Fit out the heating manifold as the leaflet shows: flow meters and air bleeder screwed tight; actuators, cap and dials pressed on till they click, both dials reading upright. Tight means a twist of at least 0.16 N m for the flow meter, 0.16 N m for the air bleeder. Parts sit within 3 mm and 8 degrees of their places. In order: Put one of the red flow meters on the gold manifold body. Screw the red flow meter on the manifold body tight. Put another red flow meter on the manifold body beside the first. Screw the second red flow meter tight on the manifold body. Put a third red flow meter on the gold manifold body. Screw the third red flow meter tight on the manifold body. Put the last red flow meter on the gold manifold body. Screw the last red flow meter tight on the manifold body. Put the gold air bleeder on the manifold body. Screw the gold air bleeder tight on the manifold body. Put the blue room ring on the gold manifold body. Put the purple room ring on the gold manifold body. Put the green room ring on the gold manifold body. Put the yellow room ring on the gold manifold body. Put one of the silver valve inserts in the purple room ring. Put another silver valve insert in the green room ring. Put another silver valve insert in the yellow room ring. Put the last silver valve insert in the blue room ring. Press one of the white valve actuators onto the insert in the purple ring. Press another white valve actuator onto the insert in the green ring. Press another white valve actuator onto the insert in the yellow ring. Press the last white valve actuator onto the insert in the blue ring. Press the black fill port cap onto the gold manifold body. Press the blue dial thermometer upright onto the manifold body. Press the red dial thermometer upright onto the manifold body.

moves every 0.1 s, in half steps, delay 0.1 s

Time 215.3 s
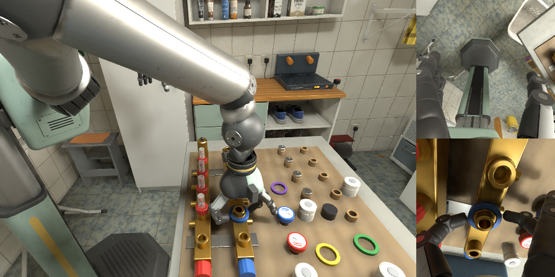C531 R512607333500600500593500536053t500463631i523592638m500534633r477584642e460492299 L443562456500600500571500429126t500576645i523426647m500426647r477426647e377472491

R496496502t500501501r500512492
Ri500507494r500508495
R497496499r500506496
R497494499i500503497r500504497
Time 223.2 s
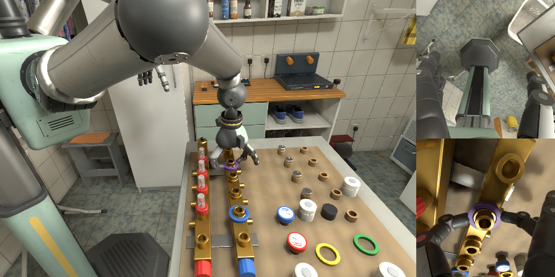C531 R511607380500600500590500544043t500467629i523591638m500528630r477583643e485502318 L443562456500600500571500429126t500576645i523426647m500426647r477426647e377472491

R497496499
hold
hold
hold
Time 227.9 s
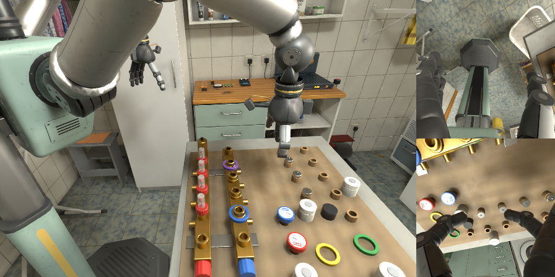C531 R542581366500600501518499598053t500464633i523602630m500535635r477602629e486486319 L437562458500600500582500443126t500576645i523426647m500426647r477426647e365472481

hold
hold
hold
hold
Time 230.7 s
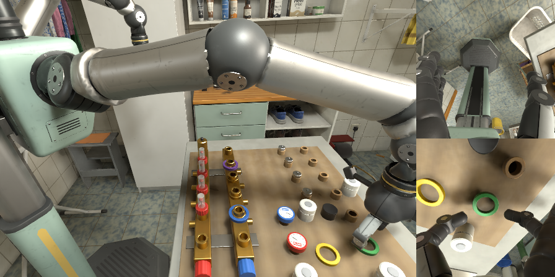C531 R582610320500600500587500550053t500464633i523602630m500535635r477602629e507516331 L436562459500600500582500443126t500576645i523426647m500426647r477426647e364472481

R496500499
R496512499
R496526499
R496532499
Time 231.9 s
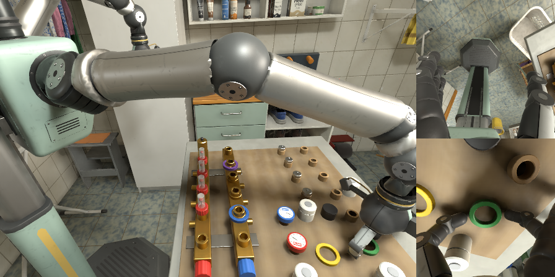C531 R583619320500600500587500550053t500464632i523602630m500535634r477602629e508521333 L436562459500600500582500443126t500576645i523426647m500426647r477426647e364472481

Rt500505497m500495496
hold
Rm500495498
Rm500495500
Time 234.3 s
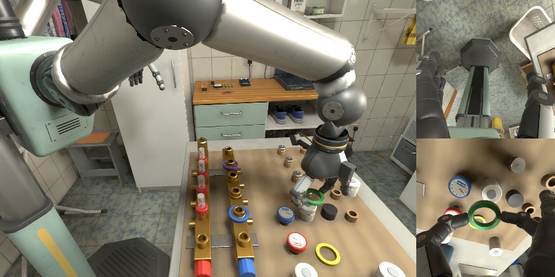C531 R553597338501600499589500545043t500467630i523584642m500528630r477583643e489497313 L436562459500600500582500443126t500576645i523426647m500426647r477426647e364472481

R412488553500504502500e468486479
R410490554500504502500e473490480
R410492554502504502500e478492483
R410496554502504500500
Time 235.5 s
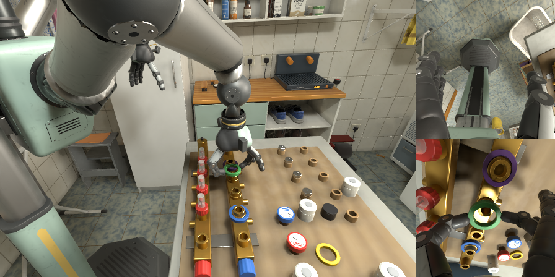C531 R511599364500600499592500538043t500468629i523583643m500529631r477582643e480495305 L436562459500600500582500443126t500576645i523426647m500426647r477426647e364472481

hold
R498500500
R498504500
R500508500
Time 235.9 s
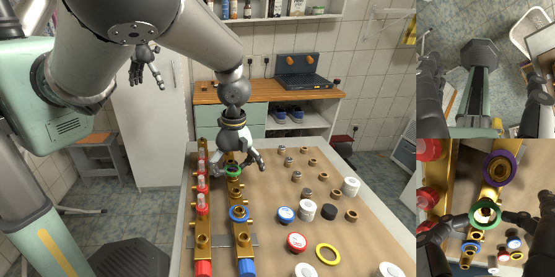C531 R511599364500600500592500538043t500468629i523582643m500529631r477582643e480495305 L436562459500600500582500443126t500576645i523426647m500426647r477426647e364472481

R500510498
R498510498
R496508501
R496508501
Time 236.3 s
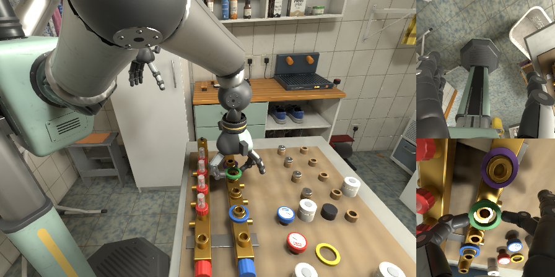C531 R512602364500600500592500538043t500468629i523582643m500529631r477582643e481496305 L436562459500600500582500443126t500576645i523426647m500426647r477426647e364472481

R496510499
R498510498
R498508498
R498508498
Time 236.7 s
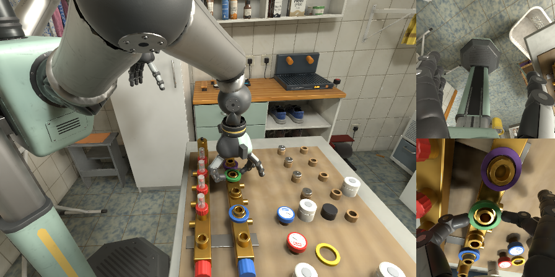C531 R511604364500600500592500538043t500468629i523582643m500529631r477582643e482497306 L436562459500600500582500443126t500576645i523426647m500426647r477426647e364472481

R496508499
R496508501
R498508500
R498508498
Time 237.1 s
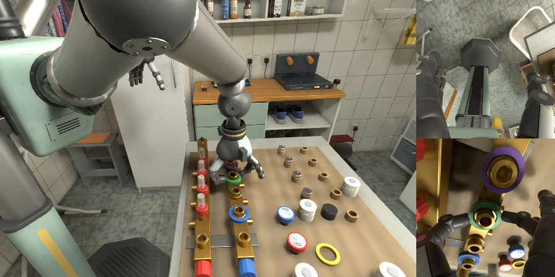C531 R511606364500600500592500538043t500468629i523582643m500529631r477582643e483498306 L436562459500600500582500443126t500576645i523426647m500426647r477426647e364472481

R498506498
R498496498
R498496498
hold
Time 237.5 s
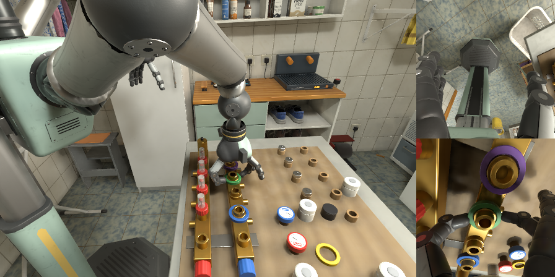C531 R512607364500600500592500538043t500468628i523582643m500529631r477582643e483498306 L436562459500600500582500443126t500576645i523426647m500426647r477426647e364472481

hold
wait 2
Rt500502500
Rt500501500m500498500
Rt500499500m500501500
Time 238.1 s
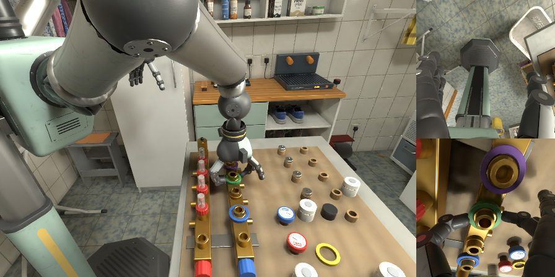C531 R512607364500600500592500538043t500468629i523582643m500529631r477582643e483498306 L436562459500600500582500443126t500576645i523426647m500426647r477426647e364472481

hold
Rt500499500m500501500
Rt500499500m500501500
Rt500497501m500503500
Rt500495505i500506497m500505504r500506497
Rt500497503i500513492r500512493
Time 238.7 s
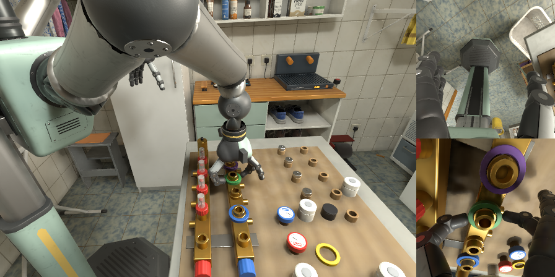C531 R512607364500600500592500538049t500465629i523583643m500532631r477582643e483498306 L436562459500600500582500443126t500576645i523426647m500426647r477426647e364472481

Rt500499501i500513492r500513492
Rt500501500i500510493r500512492
Ri500508493r500510493
R496496499t500500501i500506495m500499500r500507494
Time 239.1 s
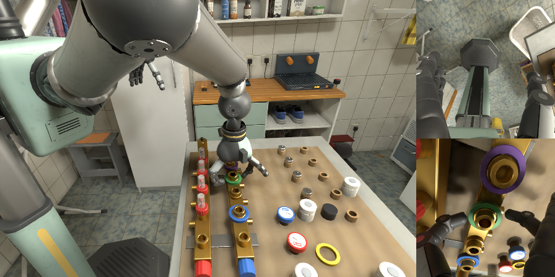C531 R512607364500600500592500538055t500463632i523597634m500536635r477597634e483498306 L436562459500600500582500443126t500576645i523426647m500426647r477426647e364472481

R496492499
R498488500r500502498
R498482500i500503497
R500476498
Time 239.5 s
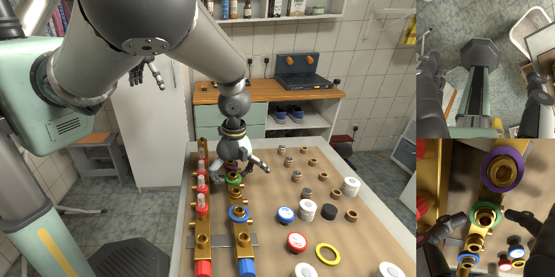C531 R512605364500600500592500538054t500463633i523601630m500535635r477602629e482497306 L436562459500600500582500443126t500576645i523426647m500426647r477426647e364472481

R511462485500502500500
R527450467i500503497
R546458448
R559472435500502500500
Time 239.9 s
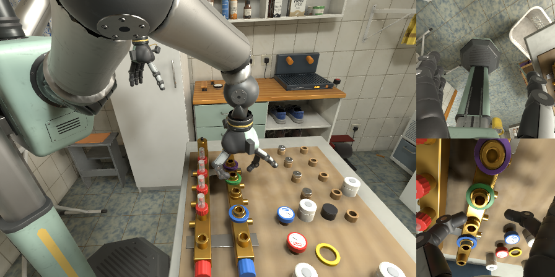C531 R516597359500600500593500538054t500463633i523600631m500535635r477602629e478494304 L436562459500600500582500443126t500576645i523426647m500426647r477426647e364472481

R566486429
R567496427500502500500
R566502429
R564506430500502498500
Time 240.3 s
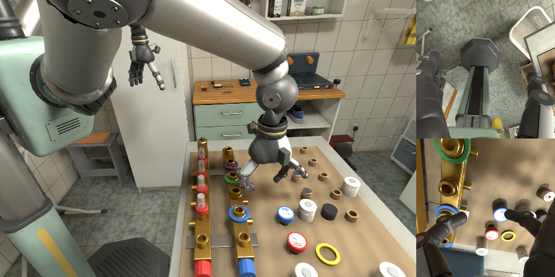C531 R531595344499600500593500536054t500463633i523600631m500535635r477602629e475491304 L436562459500600500582500443126t500576645i523426647m500426647r477426647e364472481

R564512430500502498500
R563516428
R564522430500502498500
R560528433
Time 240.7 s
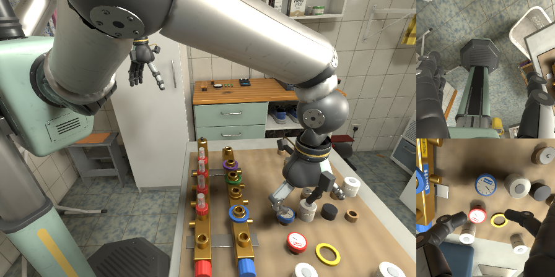C531 R545598328500600500594500535054t500463633i523600631m500535635r477602629e480493306 L436562459500600500582500443126t500576645i523426647m500426647r477426647e364472481

R554534442
R544540451500502500500
R529538467
R514532482
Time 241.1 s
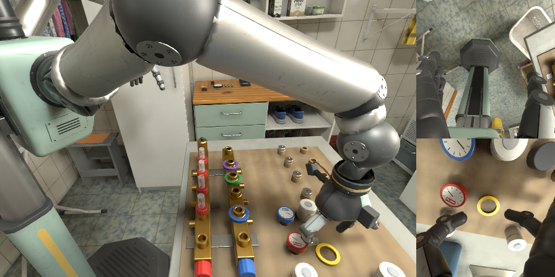C531 R557607316499600501594501534054t500463633i523600631m500535635r477602629e488501309 L436562459500600500582500443126t500576645i523426647m500426647r477426647e364472481

R503520493
hold
hold
hold
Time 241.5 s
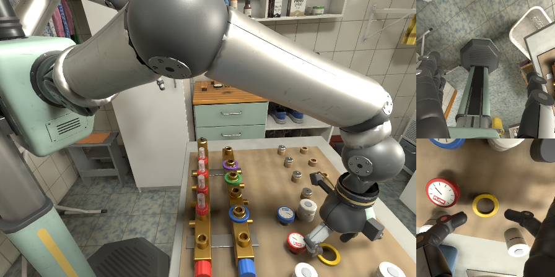C531 R558610315499600501594500534054t500463633i523600631m500535635r477602629e490504309 L436562459500600500582500443126t500576645i523426647m500426647r477426647e364472481

R498512498
R497528497
R497534497
R498528498
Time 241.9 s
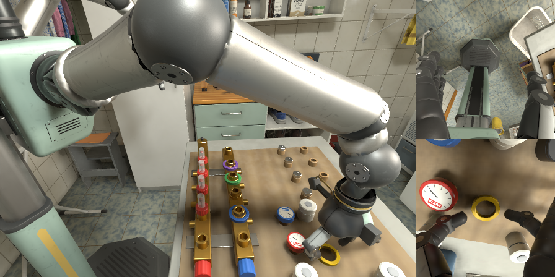C531 R558615315499600501594500534054t500463633i523600631m500535635r477602629e491506309 L436562459500600500582500443126t500576645i523426647m500426647r477426647e364472481

R496520499
R496512499500500498500
R496506499
R496508499
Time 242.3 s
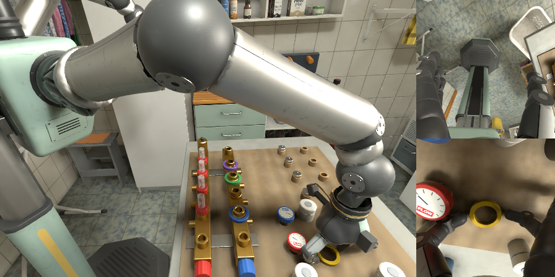C531 R558618315500600500594500534054t500464633i523600631m500535635r477602629e492508309 L436562459500600500582500443126t500576645i523426647m500426647r477426647e364472481

hold
Rm500499500
hold
hold
Rt500503497i500502498m500496496
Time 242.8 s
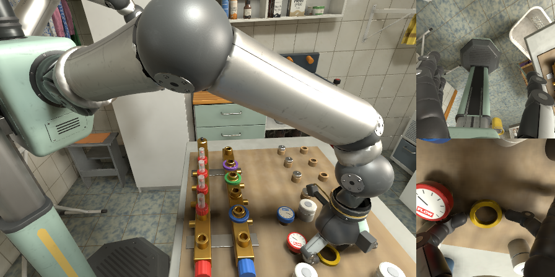C531 R558619315500600500594500534054t500463632i523600631m500535634r477602629e492509309 L436562459500600500582500443126t500576645i523426647m500426647r477426647e364472481

Rt500505497m500494496
hold
Rm500496499
Rt500502500m500495500
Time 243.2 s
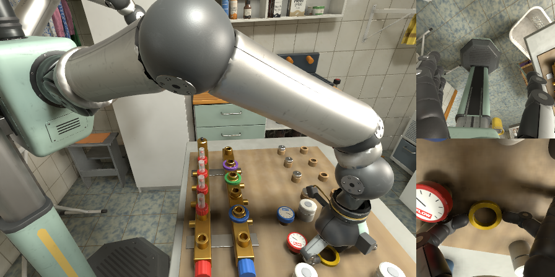C531 R558620314500600500594500534045t500467629i523600632m500530630r477602629e492509309 L436562459500600500582500443126t500576645i523426647m500426647r477426647e364472481

Rt500499503m500497500r500499501
Rt500501502i500499501m500495498r500495504
Ri500496503r500494505
R498498500t500502499i500495504m500494498r500494505
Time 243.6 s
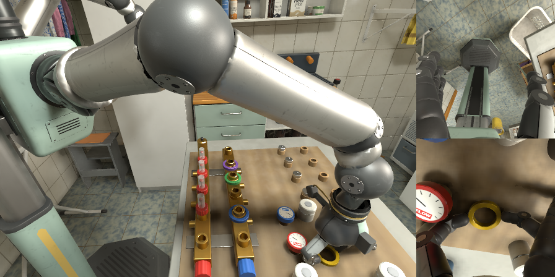C531 R558619315500600500594500534044t500467630i523599633m500529630r477600631e492509309 L436562459500600500582500443126t500576645i523426647m500426647r477426647e364472481

R498494500i500495504m500495499r500494505
R496488499t500503498i500494505r500494505
R496480499r500493505
R491462504
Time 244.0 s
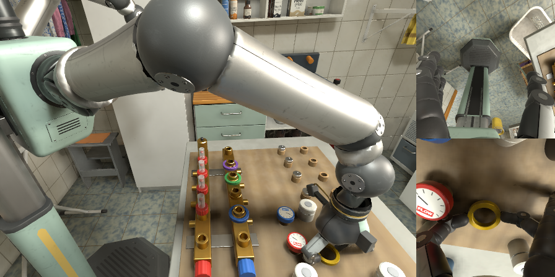C531 R558617315500600501594500534043t500467629i523592638m500528630r477592638e491508309 L436562459500600500582500443126t500576645i523426647m500426647r477426647e364472481

R482440510
R464428523500498500500r500496502
R445432535
R431440547r500496502e454448486
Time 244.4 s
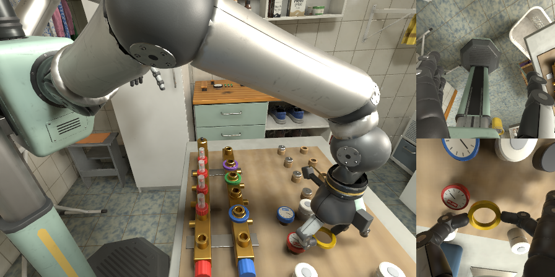C531 R553606318500600500594500535043t500467629i523591638m500528630r477587640e487501308 L436562459500600500582500443126t500576645i523426647m500426647r477426647e364472481

R422454553500498500500r500496502
R419466558
R417476558500498502500
R415484557500498502500
